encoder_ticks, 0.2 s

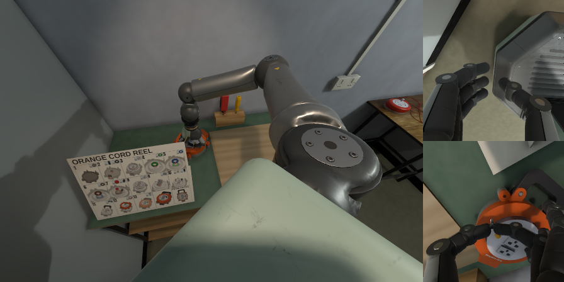R joints 82 56 -102 99 -70 -7 100, 502 -327 897, 2 2 -100, 84 54 3, 2, tips 0 -13 129, 23 78 145, 0 8 131, -23 78 145. L joints 19 24 -128 49 -1 -18 -145, 121 283 435, 1 -1 -100, 1 -100 1, 13, tips 0 17 145, 23 -15 147, 0 -15 147, -23 -15 147. Torso joints 819. Base. Head -46 52. Camera 106 -55 1539, 43 -44 -79, -72 -70 0
2985,2684,884,3176,1249,1964,3185,2,0,-13,129,23,78,145,0,8,131,-23,78,145,2265,2325,593,2601,2042,1844,394,13,0,17,145,23,-15,147,0,-15,147,-23,-15,147,819,0,0,2048,1528,2636

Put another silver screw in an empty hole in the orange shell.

2971,2637,887,3164,1258,1955,3168,0,0,-8,127,23,78,145,0,0,127,-23,78,145,2265,2325,593,2602,2043,1843,394,14,0,17,145,23,-15,147,0,-15,147,-23,-15,147,819,0,0,2048,1528,2636
